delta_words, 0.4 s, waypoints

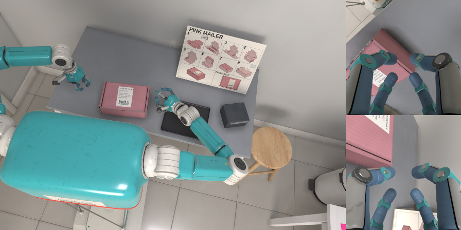R 50 1094 615, -60 38 70, 57 -40 72, 34, tips 0 -24 123, 24 0 123, 0 24 123, -24 0 123. L -316 1072 633, 18 98 -2, -98 18 6, 28, tips 0 21 123, 20 0 123, 0 -21 123, -21 0 123. Base. Camera 1256, 9 90 42, 99 -10 0

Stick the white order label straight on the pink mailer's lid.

done
